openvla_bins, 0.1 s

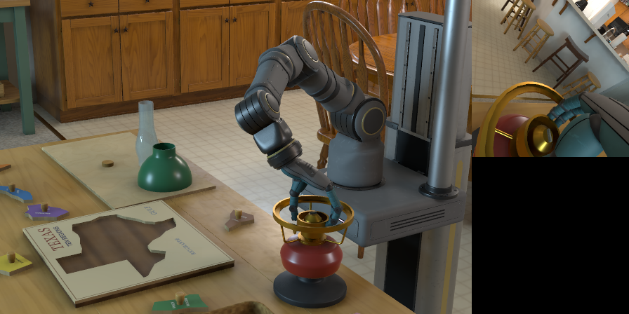R 139 109 1382, -1 94 34, 94 13 -33, 51, tips 12 7 104, 18 70 106, 4 70 105. Base. Camera 720, 1 -94 -34

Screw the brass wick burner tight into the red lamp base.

128 128 128 127 163 141 115 128 128 128 128 128 128 128 128 128 128 128 128
